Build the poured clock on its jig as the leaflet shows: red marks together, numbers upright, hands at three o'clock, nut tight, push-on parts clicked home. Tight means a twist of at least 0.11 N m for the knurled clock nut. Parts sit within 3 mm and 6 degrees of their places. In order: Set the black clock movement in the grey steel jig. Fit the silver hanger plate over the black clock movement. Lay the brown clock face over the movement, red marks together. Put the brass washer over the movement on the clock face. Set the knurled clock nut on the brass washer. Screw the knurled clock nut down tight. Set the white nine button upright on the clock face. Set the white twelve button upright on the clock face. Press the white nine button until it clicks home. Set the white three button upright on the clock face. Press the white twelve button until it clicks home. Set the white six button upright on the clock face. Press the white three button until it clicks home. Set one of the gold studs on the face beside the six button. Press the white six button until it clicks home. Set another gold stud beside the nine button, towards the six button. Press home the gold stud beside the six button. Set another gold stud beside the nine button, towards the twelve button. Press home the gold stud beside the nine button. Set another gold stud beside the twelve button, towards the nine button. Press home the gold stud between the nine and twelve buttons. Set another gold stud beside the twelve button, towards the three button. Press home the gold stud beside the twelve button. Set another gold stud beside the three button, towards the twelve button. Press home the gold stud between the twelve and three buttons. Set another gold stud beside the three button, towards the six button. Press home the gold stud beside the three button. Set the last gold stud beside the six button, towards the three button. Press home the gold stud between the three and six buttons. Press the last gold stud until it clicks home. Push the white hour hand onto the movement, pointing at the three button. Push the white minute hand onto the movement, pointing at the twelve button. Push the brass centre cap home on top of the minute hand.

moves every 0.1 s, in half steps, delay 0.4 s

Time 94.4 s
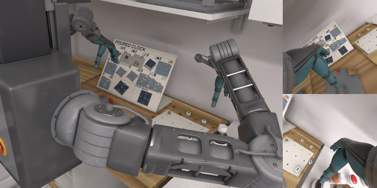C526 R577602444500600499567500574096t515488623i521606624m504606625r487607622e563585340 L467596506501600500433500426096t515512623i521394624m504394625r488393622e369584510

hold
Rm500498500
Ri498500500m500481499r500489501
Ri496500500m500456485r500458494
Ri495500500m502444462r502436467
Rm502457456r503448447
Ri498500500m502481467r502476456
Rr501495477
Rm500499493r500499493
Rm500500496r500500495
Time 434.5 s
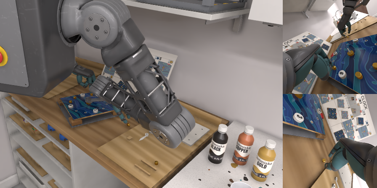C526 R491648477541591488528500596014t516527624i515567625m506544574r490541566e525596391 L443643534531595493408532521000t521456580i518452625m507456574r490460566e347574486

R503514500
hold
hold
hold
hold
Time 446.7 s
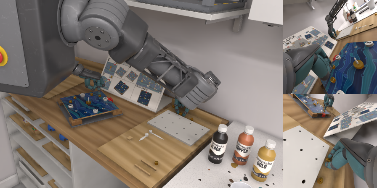C526 R556652503500600500426500567008t515531624i515562626m506544574r490541566e541577413 L453644531532595500405532501000t521456580i518452625m507456574r490460566e347575485

Rt501510497i502490497m500500497r500500497
Ri501491497
Rm500500497r500500497
R500502500i501490497m500500497r500500497
Rm500500497
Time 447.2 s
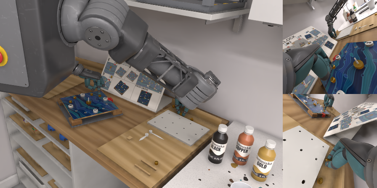C526 R556652503500600500426500567003t515532625i516557626m506544574r490541565e541577413 L453644531532595500405532501000t521456580i518452625m507456574r490460566e347575485

Rm500500497r500500497
hold
R500500500m500500497r500501497 L498502499
R500492500 L498508499
R498486499i502491497m500500497 L497514498
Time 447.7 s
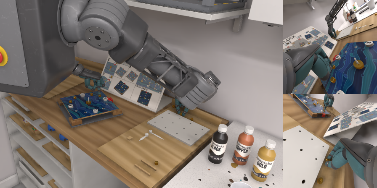C526 R556652503500600500426500567002t515533624i516556626m506544569r490541561e541577413 L453644531532595500405532501000t521456580i518452625m507456574r490460566e347575485

R492482497503502500500m500500497r499501499 L495522496
R486484492504504498500 L490532493500500500500
R478486486504508495500 L487540490i499499500
R469488484508510493500t502510497m500501499r500501499 L486546489i499499500
R462490481509512492500e521486438 L486546489i499499500
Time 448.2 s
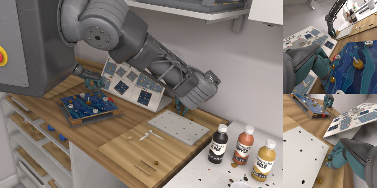C526 R556651503500600500426501567003t515533625i516556626m506544566r490542557e541577412 L453645531532595500405532501000t521456580i518453624m507456574r490460566e347576485

R455492476509512492500
R451492476510514490500 L490536493
R445496474511516488500 L496524495
R442496471510518487500 L501512498e508490509
R439498472510518487500 L504500501
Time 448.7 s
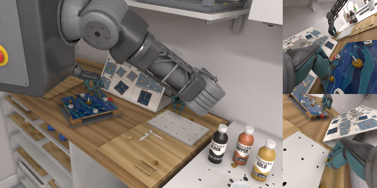C526 R550647501505600505431500572003t515533624i517556626m506545563r490543556e545575400 L453645531535594500406535501000t521456580i517452625m507456574r490460566e346578483

R442498474510516487500 L504490501
R444500478510516487500 L503484500
R447500480508516489500 L500486500
R447502480508516489500 Li500498501
R447504478508516486500
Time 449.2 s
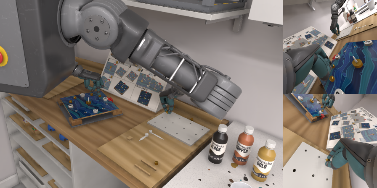C526 R537646495518598512442501582003t515533624i517556626m506545563r490543556e549569387 L453645531533594500406533501000t521456580i517453624m507456574r490460566e347576485

R442504477508518483500
R438506476509520482500
R435506474509520482500
R433508472507520480500
R430510473506522479500
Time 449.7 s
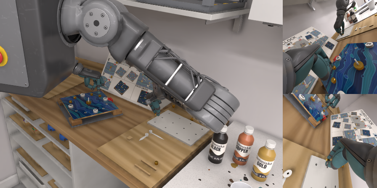C526 R523646490530594516454500589003t515533624i517556626m506545563r490543556e544575378 L453643531532595500405532501000t521456580i517453624m507456574r490460566e346575486

R429512474506522479500
R432512474506520479500
R444514478504516481500
R453514482502514484500
R467516488501510488500 L502500501
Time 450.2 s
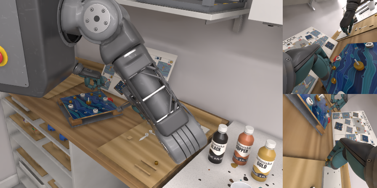C526 R507647483547587515471500596003t515533624i517556626m506545563r490543556e524593370 L453643531532595500405532501000t521456580i517452625m507456574r490460566e346575486

R476516492502508491500
hold
R496504499
hold
hold
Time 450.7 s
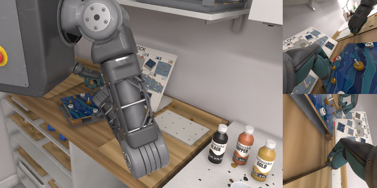C526 R493650478561579509485500599003t515533624i517556626m506545563r490543556e505602367 L453643531532595500405532501000t521456580i517452625m507456574r490460566e346575486

hold
hold
Rt503510497
hold
hold
R500504500
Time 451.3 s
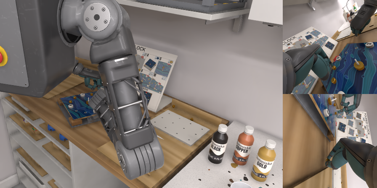C526 R492651477563577509486500599003t515533624i517556626m506545563r490543556e502603367 L453643531532595500405532501000t521456580i517452625m507456574r490460566e346575486

R500510500
R500512500
R500510500
Rt500510497
R500504500
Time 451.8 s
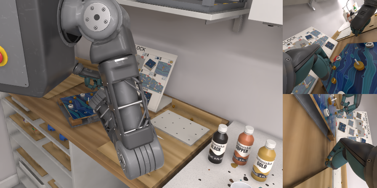C526 R492652477563577509486500599003t517533624i517556626m506545563r490543556e502603367 L453643531532595500405532501000t521456580i517452625m507456574r490460566e346575486

hold
hold
hold
hold
hold
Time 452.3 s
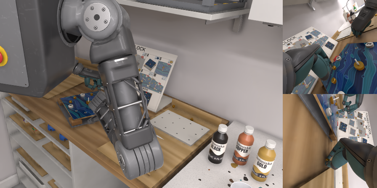C526 R492654477563577509486500599003t517533624i517556626m506545563r490543556e502603367 L453643531532595500405532501000t521456580i517452625m507456574r490460566e346575486

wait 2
Rt500505499i500495499
R500502500t500499500i500499500
Rt500498500i500502500
R500498500t500496500i500504500
R503490500499500504500t500491500i499512499m500500502r500499502
R504480501499500512500i499511499m500497504r500498506
R507476500497500520500t499498500i499507499m500500505r500497507
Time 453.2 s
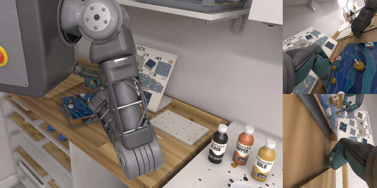C526 R492654477563577509486500599004t516532625i516557627m506545563r490543556e502603367 L453643531532595500405532501000t521456580i517452625m507456574r490460566e346575486

R508478499496500529500i499501500m500498506r500498507
R511480498494500538500m500500506
R516482499494500545500m500500505r500500503
R516484499493500550500m500501504
R516488499493500550500
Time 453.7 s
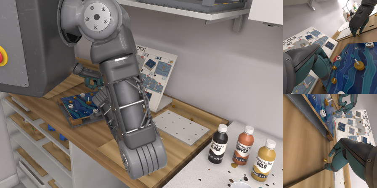C526 R492651477555583508486500599017t515525625i515568626m506544567r490540562e504602367 L453643531532595500405532501000t521456580i517452625m507456574r490460566e346575486

R514492498493500550500
R514496498494500548500
R514498498492500547500
R513500500492500547500
R514500501492500547500
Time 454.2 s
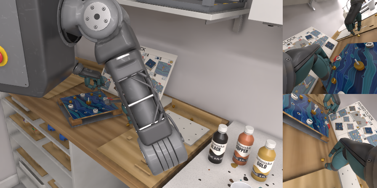C526 R495647477518598502486500599014t515526625i515568626m506543574r490540566e515597365 L453643531532595500405532501000t521456580i517452625m507456574r490460566e346575486

R513502500495500544500
R511502498494500538500
R508504499496500532500
R507504500496500525500
R503506500498500516500
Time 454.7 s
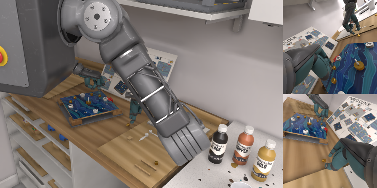C526 R497647476477597496486500599014t515526625i515568626m506544574r490540566e527589366 L453643531532595500405532501000t521456580i517452625m507456574r490460566e346575486

R500504500498500509500
hold
hold
hold
hold
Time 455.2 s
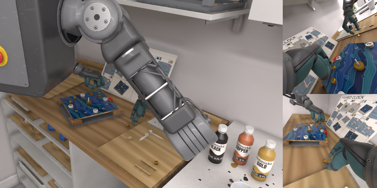C526 R498648476456590494486500599014t515526625i515568626m506544574r490540566e531586368 L453643531532595500405532501000t521456580i517452625m507456574r490460566e346575486

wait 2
R496502502500498497500
R493506502501496496500
R491510506502494494500
R491514506502494491500
R488516506
R488518503500498497500
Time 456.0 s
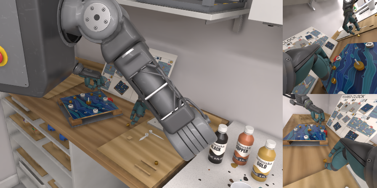C526 R497648476457590493485500599014t515526625i515568626m506544574r490540566e531586368 L453643531532595500405532501000t521456580i517452625m507456574r490460566e346575486

R488516499500498500500
R493512500
R497508500
hold
hold
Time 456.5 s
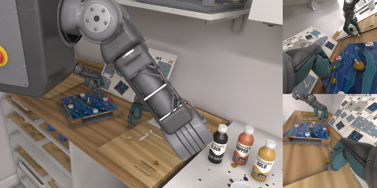C526 R495652477461592492482500598014t515526625i515568626m506544574r490540566e530588370 L453643531532595500405532501000t521456580i517452625m507456574r490460566e346575486

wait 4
Rt500505500i501493500
R499502502
Rt500505500i501492500
R500502500t500505500i500493500
Rt500505500i500493500
Rt500505500
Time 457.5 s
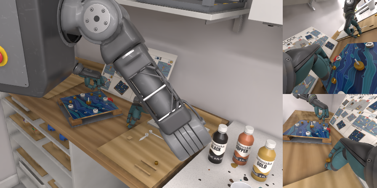C526 R494653477461592492481500598013t515527625i515566626m506544574r490540566e529589371 L453643531532595500405532501000t521456580i517452625m507456574r490460566e346575486

Rt500503499i501493498
R500502500t500507497i502489496m500500498r500500498
Rt500509496i502489495m500500497r500500497
Rt501510497m500500497
Ri501492497m500500497r500500497
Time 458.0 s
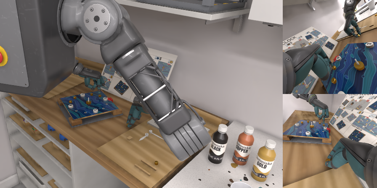C526 R494654477461592493481500598003t515533625i515558627m506544574r490540566e529589371 L453643531532595500405532501000t521456580i517452625m507456574r490460566e346575486

Rt501509498m500500497r500500497
R500498500 L500496500
R500490500m500500497r500501497 L493482502500498503500
R499478502501500498500 L486464505500496507500
R491466508502500494500t501509497m500500497r500501497 L470456513499492514500
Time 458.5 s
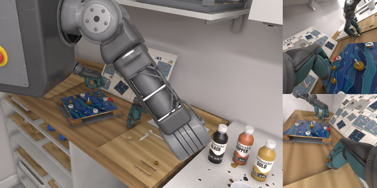C526 R494654477461592492481500598003t515533624i516556625m506544571r490540563e529589371 L453643531532595500405532501000t521456580i517452625m507456574r490460566e346575486

R484458515503500490500 L455460516499488522500
R474458525503500482500m500500497r500501498 L444470521498484529500e468424529
R465464534504502475500 L442480521497484530500e478426526
R456472542504502471500 L447488520495484526500e486442519
R451476548507502468500m500501498r500501499 L455496516496486522500e492460511
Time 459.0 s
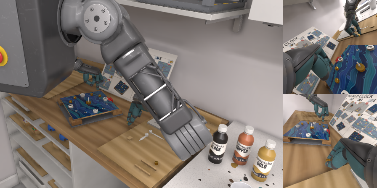C526 R494650478462592493481500598003t515533624i516557626m507544567r490541558e530589371 L451637532528596501404528498000t521456580i517452625m507456574r490460566e342569489

R449482552508502463500 L469500512498490516500e497474508
R446486555507502460500 L478500509499494512500
R442494557507502458500 L488502503
R441498558507502458500 L496500502
R441504558508502459500
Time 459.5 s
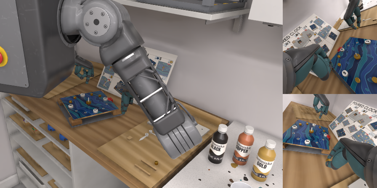C526 R485642487483598497482500598003t515533624i516557626m507544564r490542556e525595379 L436633537505600501401505484000t521456580i517452625m507456574r490460566e337553494

R442508557507502460500
R451512548506502465500
R462512537506502472500
R478516523503500482500
R488514513503500490500
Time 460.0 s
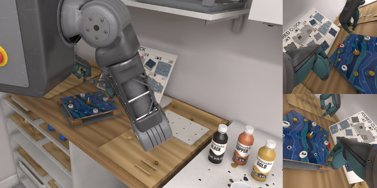C526 R472640502519598503484500599003t515533624i516557626m507545563r490543556e509605397 L433633538500600501402500482000t521456580i517452625m507456574r490460566e336551495

R495510506
hold
hold
hold
hold
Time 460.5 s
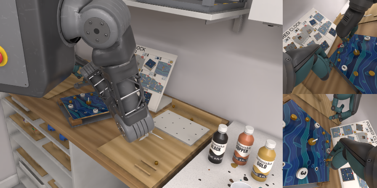C526 R464643511540592506485500599003t515533624i516557626m507545563r490543556e498607408 L433633538500600501402500482000t521456580i517452625m507456574r490460566e336551495

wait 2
R500502500495500496500
R499504502492500494500
R498504503492500494500
R499504502495500496500
R500506500
R500506500
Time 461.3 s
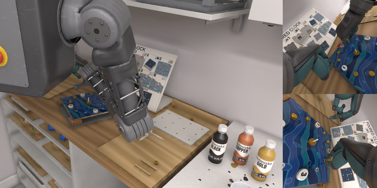C526 R464644511541591505486501599003t515533624i516557626m507545563r490543556e498607409 L433633538500600501402500482000t521456580i517452625m507456574r490460566e336551495

hold
R500502500
hold
hold
hold
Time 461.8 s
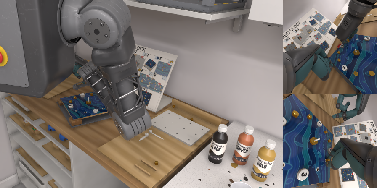C526 R464645511543590502486505599003t515533624i516557626m507545563r490543556e497606411 L433633538500600501402500482000t521456580i517452625m507456574r490460566e336551495

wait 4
R501488498
R503478492
R510472477498500499500
R516476455
R528486429t502509498
R536500412498500499500
R539514404497500498500
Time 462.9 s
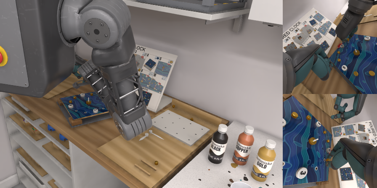C526 R465643510543590502486505599003t515533624i516557626m507545563r490543556e497606410 L433633538500600501402500482000t521456580i517452625m507456574r490460566e336551495

R537524408
R532534424
R526538442498500499500
R515536466
R506530482
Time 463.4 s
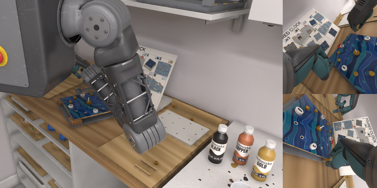C526 R472642490544590501485507599003t516533624i516557626m507545563r490543556e506606395 L433633538500600501402500482000t521456580i517452625m507456574r490460566e336551495

R501518496
hold
R500502500
hold
hold
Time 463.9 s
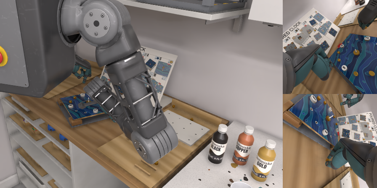C526 R477650479545589500485507599003t516533624i516557626m507545563r490543556e512603382 L433633538500600501402500482000t521456580i517452625m507456574r490460566e336551495

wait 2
R500504500
R500510500
R500512500
R500510500
R500506500
R500504500
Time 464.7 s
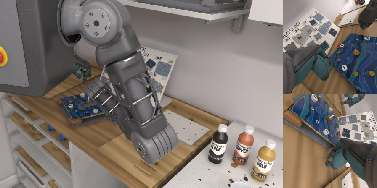C526 R477651479545589500485507599003t516533624i516557626m507545563r490543556e512603382 L433633538500600501402500482000t521456580i517452625m507456574r490460566e336551495

hold
hold
hold
hold
hold
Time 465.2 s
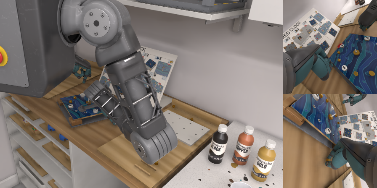C526 R477653479545589500485507599003t516533624i516557626m507545563r490543556e512603381 L433633538500600501402500482000t521456580i517452625m507456574r490460566e336551495

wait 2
R500502500t500505499i501495499
Rt499500500i500499500
Rt500498500i500502500
R500498500t500496500i499504500
R500486500500502503500t501492500i499510499m500500502r500499502
R503474500500502507500t500493500m500497504r500498506e513494502
R508468499500504517500t500498500i500506500m500500505r500497507
R514468498501506526500m500498505r500498506
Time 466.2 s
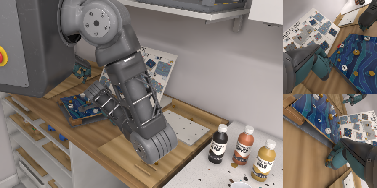C526 R477653479545589500485507599006t515531625i516558626m507545562r490543556e512603381 L433633538500600501402500482000t521456580i517452625m507456574r490460566e336551495

R516474495502508537500m500500507r500499505
R518482493502510541500i500499500 L500500500
R519490494502510541500m499501504
R515496496502508534500
R511500498504506525500m500500502
